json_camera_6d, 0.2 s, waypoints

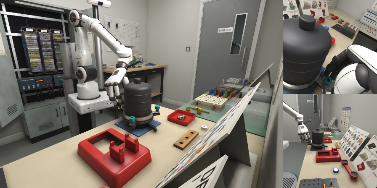R -96 48 788, 21 96 16, -51 25 -82, 24, tips 21 44 177, 34 88 178, 9 90 178, -14 57 94, -30 55 85. Base. Camera 361, 1 -96 -29
{"arm": {"position": [-0.096, 0.048, 0.788], "rotation": [0.832, -0.088, -0.547, -0.514, 0.247, -0.821], "gripper": 0.024, "thumb": [0.021, 0.044, 0.177], "index": [0.034, 0.088, 0.178], "middle": [0.009, 0.090, 0.178], "ring": [-0.014, 0.057, 0.094], "little": [-0.030, 0.055, 0.085]}, "base": [0.000, 0.000, 0.000]}

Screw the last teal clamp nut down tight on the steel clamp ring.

{"arm": {"position": [-0.096, 0.046, 0.788], "rotation": [0.925, -0.154, -0.348, -0.299, 0.271, -0.915], "gripper": 0.016, "thumb": [0.021, 0.049, 0.177], "index": [0.034, 0.083, 0.178], "middle": [0.009, 0.086, 0.178], "ring": [-0.014, 0.057, 0.094], "little": [-0.030, 0.055, 0.085]}, "base": [0.000, 0.000, 0.000]}
